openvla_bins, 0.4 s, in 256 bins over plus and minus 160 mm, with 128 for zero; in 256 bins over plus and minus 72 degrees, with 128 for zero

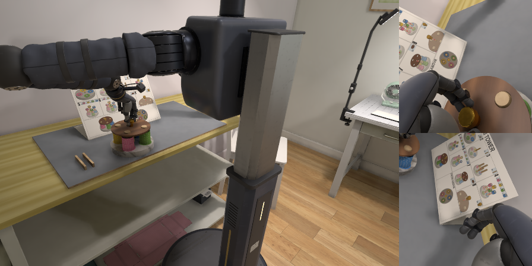R -53 -295 1248, -4 89 45, -99 3 -15, 54, tips 15 12 125, 24 81 125, 7 82 126, -10 40 66, -22 40 59. L -282 -50 997, -4 89 45, -12 44 -89, 30, tips 15 -24 125, 24 -69 125, 7 -69 125, -10 -40 66, -22 -39 59. Base. Camera 550, 4 -89 -45

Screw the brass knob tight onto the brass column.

128 128 128 128 128 128 145 128 128 128 128 128 128 128 128 128 128 128 128 128 128 128 127 128 128 129 117 122 24 128 124 127 127 130 127 128 129 128 128 128 127 128 128 127 128 128 128
